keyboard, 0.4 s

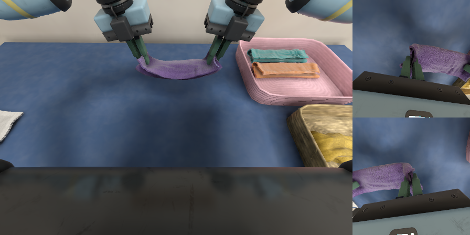R 108 221 317, -18 98 0, 98 18 0, 8. L -97 222 319, 18 98 0, 98 -18 0, 7. Base. Head 0 61. Camera 374, 0 88 48, 100 0 0

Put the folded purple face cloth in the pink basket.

R> x3 L> x2 B -1 -44 -0.1
